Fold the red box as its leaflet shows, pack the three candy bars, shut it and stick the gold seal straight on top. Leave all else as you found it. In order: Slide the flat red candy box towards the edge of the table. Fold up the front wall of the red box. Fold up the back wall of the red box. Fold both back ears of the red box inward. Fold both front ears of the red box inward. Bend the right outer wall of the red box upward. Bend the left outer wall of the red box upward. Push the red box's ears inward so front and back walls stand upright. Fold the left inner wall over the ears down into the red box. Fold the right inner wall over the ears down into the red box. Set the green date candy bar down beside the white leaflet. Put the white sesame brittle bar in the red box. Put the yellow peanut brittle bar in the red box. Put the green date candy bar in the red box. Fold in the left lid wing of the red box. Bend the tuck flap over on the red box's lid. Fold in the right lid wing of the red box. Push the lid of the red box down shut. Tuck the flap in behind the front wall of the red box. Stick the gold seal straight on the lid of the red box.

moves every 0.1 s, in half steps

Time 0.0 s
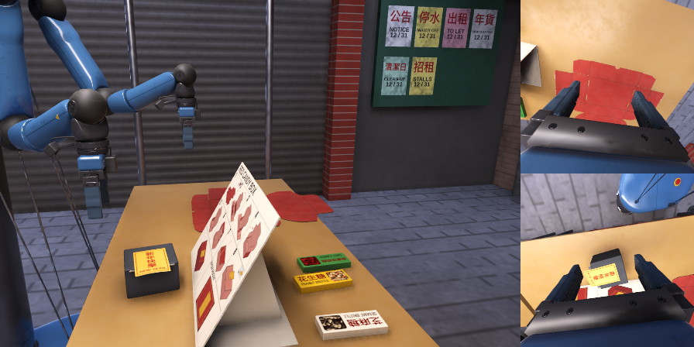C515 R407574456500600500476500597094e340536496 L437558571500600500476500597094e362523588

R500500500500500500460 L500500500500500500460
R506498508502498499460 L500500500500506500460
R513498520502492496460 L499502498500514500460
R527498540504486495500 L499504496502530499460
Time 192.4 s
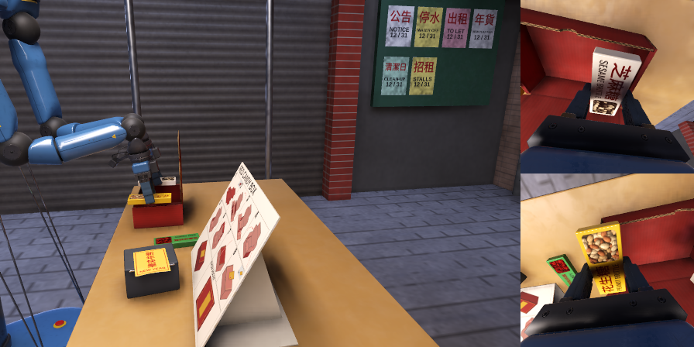C515 R409598545517599503480500598054e327549509 L404597593532594507480500598055e306550603

L514500496501500497500
hold
L498500501
hold
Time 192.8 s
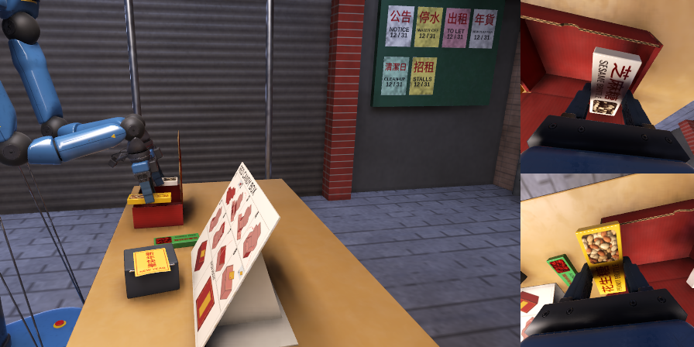C515 R409598545517598503480500598054e327549509 L405597592533594507480500598055e307549602

L500502500
L500508500
L500518500
L501536502
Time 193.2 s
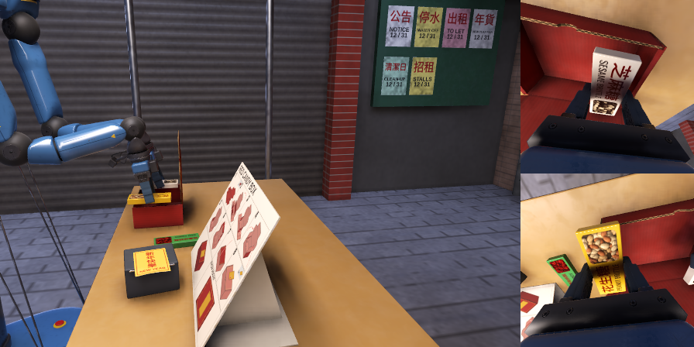C515 R409598545517598503480500598054e327549509 L406601592533594507480500598055e307549602

L502552503
L502562503
L504566502
L503558501
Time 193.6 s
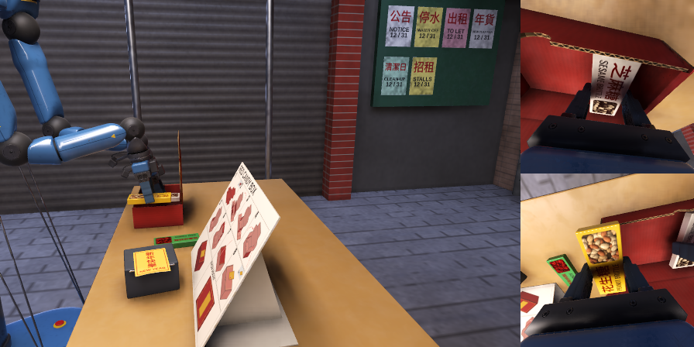C515 R409598545517598503480500598054e327549509 L407615593533594507480500598055e309549602

L503542501
L502526499
L500514500500502500506
L498506501
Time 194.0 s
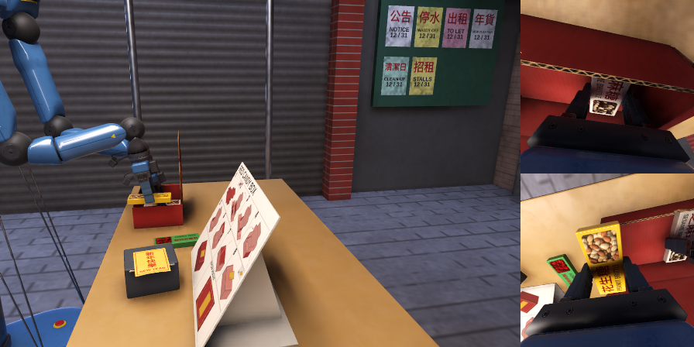C515 R409598545517598503480500598054e327549509 L407620593533594506481500598055e310549602

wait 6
L499500498
hold
hold
hold
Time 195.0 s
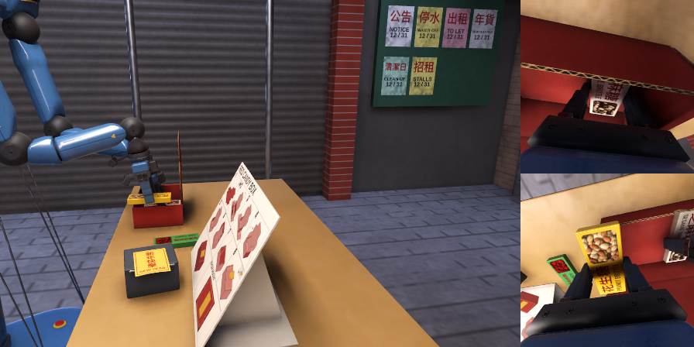C515 R409598545517598503480500598054e327549509 L407621593533594506481500598061e310549602

L498488501
L498476501
L500460500
L500446500
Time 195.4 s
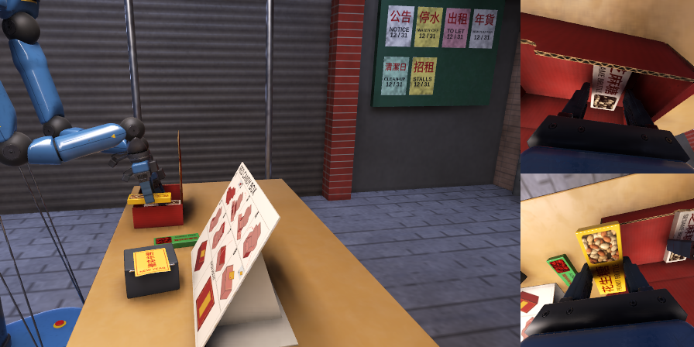C515 R409598545517598503480500598054e327549509 L407616593533594506481500598061e309549602

R499492510 L499432498
R498486523 L498426501
R499480542 L487430509
R500478560 L473444521
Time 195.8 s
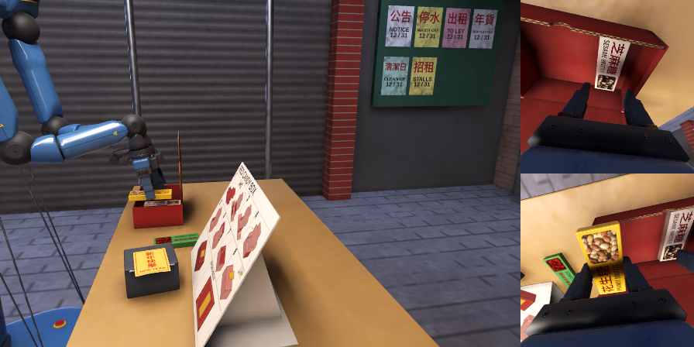C515 R409595550517598503480500598054e329549511 L405600594533594506481500598061e307550603

R498484576 L453462534
R498496586 L438476544
R499508580 L431490549
R497518567 L436498545
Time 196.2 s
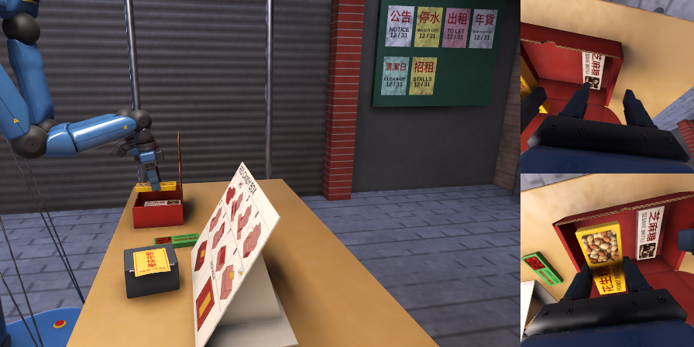C515 R409595568517599503480501598054e335546519 L393594603533594506481500598061e295551605

R498518547 L453500534
R499514527 L470500520
R501508512 L487500509
hold
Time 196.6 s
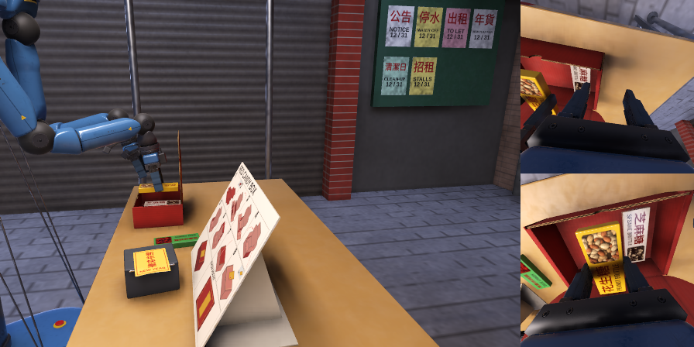C515 R409598575517598503480501598054e336544523 L386594608533594506481500598061e287552606

hold
hold
hold
hold
R500508500500502500500
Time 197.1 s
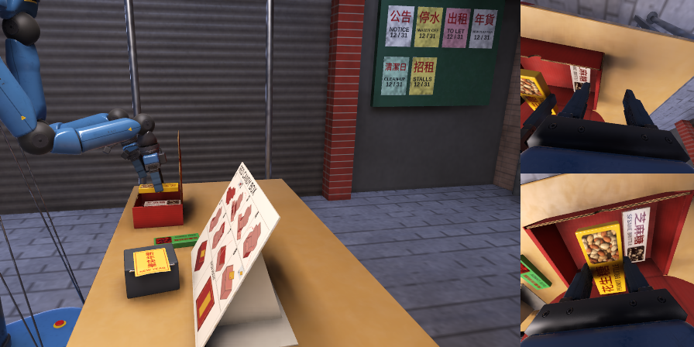C515 R409598575517598503480500598054e336544523 L386594608533594506481500598061e287552606

R502520499
R502536499
R502550499
R502560499
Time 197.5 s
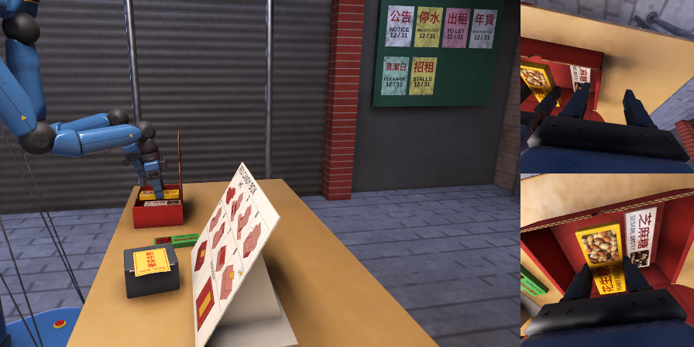C515 R409606575517599503481500598054e337544523 L386594608533594506481500598061e287552606

R503564501
R502556503
R502540506
R499524510
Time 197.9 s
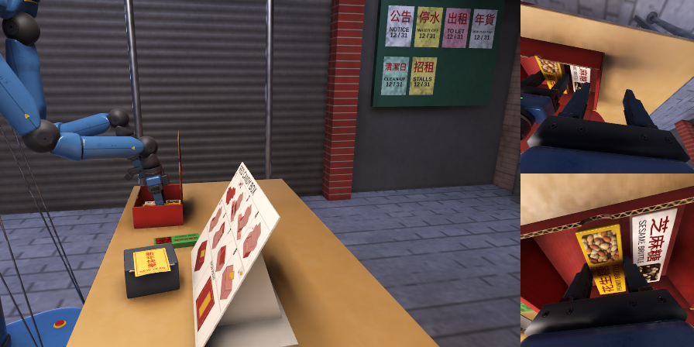C515 R410619575517599503481500598054e339543525 L386594608533594507481500598061e287552606

R497514514
R498506516
R497502514
R497500509
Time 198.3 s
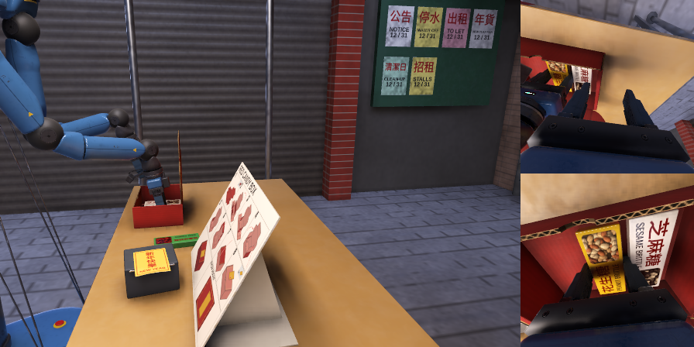C515 R410621578517598503481500598054e340541527 L386594608533594506481500598061e287552606

R499500506500500500506
R499500503
hold
hold
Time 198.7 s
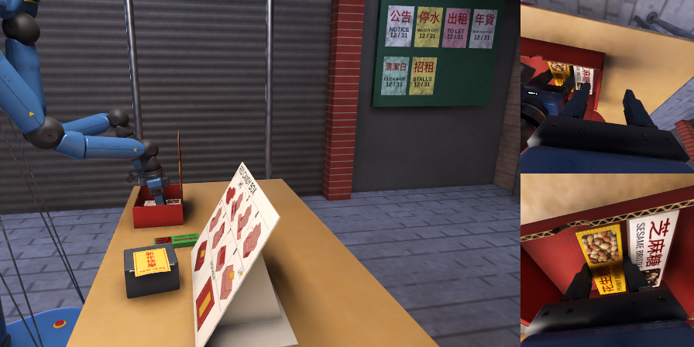C515 R409621579517598503481500598061e341541528 L386594608533594506481500598061e287552606

hold
hold
R500490500
R500478500
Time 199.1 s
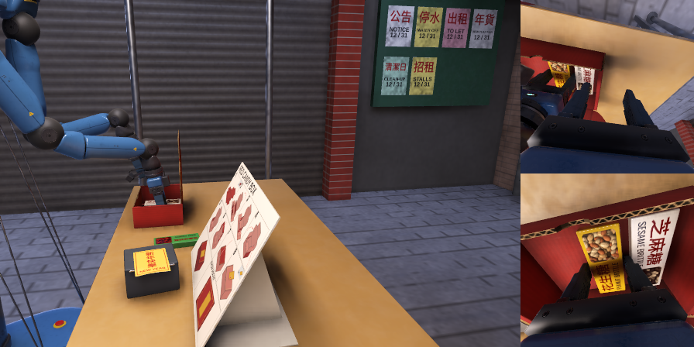C515 R409619579517598503481500598060e340541528 L386594608533594506481500598061e287552606

R499460498
R499444498
R499430498
R499422496500500500513
